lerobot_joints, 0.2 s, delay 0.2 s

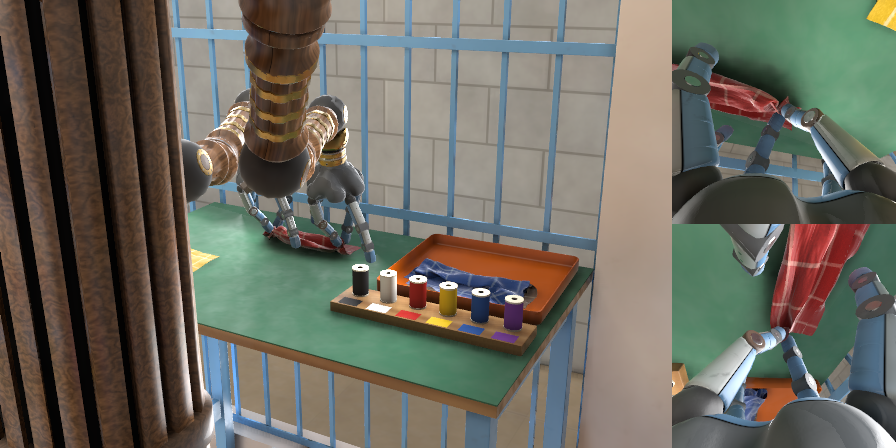R joints -48 33 33 66 -20 -85 47, 720 93 30, 16 0 -99, 87 -48 14, 0, tips 0 -10 182, 115 0 177, 0 7 183, -115 0 177. L joints -35 26 56 85 -18 -90 -50, 720 279 31, 17 0 -99, -86 48 -14, 0, tips 0 8 181, 116 0 177, 1 -11 181, -115 0 177. Torso joints 515. Base. Camera -651 -724 618, 81 49 -33, 51 -86 -2
{"right_j1.pos": -48.1, "right_j2.pos": 33.3, "right_j3.pos": 32.8, "right_j4.pos": 65.8, "right_j5.pos": -20.3, "right_j6.pos": -85.3, "right_j7.pos": 46.9, "right_grip.pos": 0, "right_thumb_x.pos": 0.0, "right_thumb_y.pos": -10.5, "right_thumb_z.pos": 181.7, "right_index_x.pos": 115.2, "right_index_y.pos": 0.0, "right_index_z.pos": 177.3, "right_middle_x.pos": -0.4, "right_middle_y.pos": 7.3, "right_middle_z.pos": 182.7, "right_ring_x.pos": -115.1, "right_ring_y.pos": 0.0, "right_ring_z.pos": 176.9, "left_j1.pos": -35.5, "left_j2.pos": 26.1, "left_j3.pos": 55.8, "left_j4.pos": 84.9, "left_j5.pos": -18.3, "left_j6.pos": -90.5, "left_j7.pos": -49.9, "left_grip.pos": 0, "left_thumb_x.pos": 0.0, "left_thumb_y.pos": 8.1, "left_thumb_z.pos": 181.1, "left_index_x.pos": 115.9, "left_index_y.pos": -0.1, "left_index_z.pos": 176.7, "left_middle_x.pos": 1.0, "left_middle_y.pos": -10.7, "left_middle_z.pos": 181.4, "left_ring_x.pos": -115.5, "left_ring_y.pos": -0.2, "left_ring_z.pos": 177.4, "t1.pos": 514.9, "forward.pos": 0.0, "left.pos": 0.0, "turn_left.pos": 0.0}

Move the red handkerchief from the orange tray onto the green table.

{"right_j1.pos": -49.2, "right_j2.pos": 32.0, "right_j3.pos": 33.1, "right_j4.pos": 66.9, "right_j5.pos": -19.4, "right_j6.pos": -87.0, "right_j7.pos": 47.4, "right_grip.pos": 0, "right_thumb_x.pos": 0.0, "right_thumb_y.pos": 21.5, "right_thumb_z.pos": 159.3, "right_index_x.pos": 115.1, "right_index_y.pos": 0.0, "right_index_z.pos": 177.4, "right_middle_x.pos": -0.3, "right_middle_y.pos": -37.8, "right_middle_z.pos": 149.5, "right_ring_x.pos": -115.2, "right_ring_y.pos": 0.0, "right_ring_z.pos": 176.9, "left_j1.pos": -36.5, "left_j2.pos": 24.4, "left_j3.pos": 56.1, "left_j4.pos": 86.0, "left_j5.pos": -17.6, "left_j6.pos": -92.2, "left_j7.pos": -49.3, "left_grip.pos": 0, "left_thumb_x.pos": 0.0, "left_thumb_y.pos": -22.8, "left_thumb_z.pos": 159.9, "left_index_x.pos": 116.4, "left_index_y.pos": 0.0, "left_index_z.pos": 176.8, "left_middle_x.pos": -0.3, "left_middle_y.pos": 30.7, "left_middle_z.pos": 149.9, "left_ring_x.pos": -116.2, "left_ring_y.pos": -0.2, "left_ring_z.pos": 176.7, "t1.pos": 514.9, "forward.pos": 0.0, "left.pos": 0.0, "turn_left.pos": 0.0}
